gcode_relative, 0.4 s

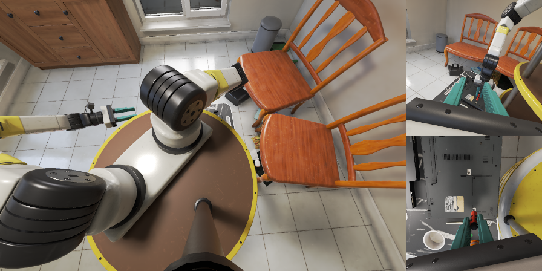R 265 -315 385, -1 0 -100, -85 52 1, 16. L 456 -98 706, -39 -85 -34, -91 42 0, 40. Camera -100 -44 1375, 23 -28 -93, -77 -64 0

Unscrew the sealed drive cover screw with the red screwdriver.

T1 G91 G1 X1.0 Y-1.1 Z-3.1 A0.0 B0.3 C-36.4 S0.3
